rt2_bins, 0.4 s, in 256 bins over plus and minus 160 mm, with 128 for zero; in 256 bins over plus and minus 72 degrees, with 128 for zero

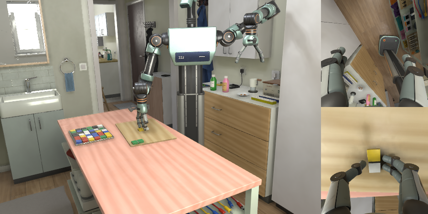R 426 -321 31, -1 -1 -100, -88 -48 1, 37, tips 0 -28 146, 12 26 146, -12 26 146. L 314 326 392, 0 0 -100, 0 -100 0, 126, tips 0 75 145, 12 -74 147, -12 -74 147. Base. Camera 1963 -128 564, -96 -5 -26, -4 100 -4

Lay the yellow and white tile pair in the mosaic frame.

0 128 128 126 128 128 128 231 128 133 128 128 122 128 128 122 128 128 128 128 128 128 128 0 128 128 128 128 128 128 128 128 128 128 128 128
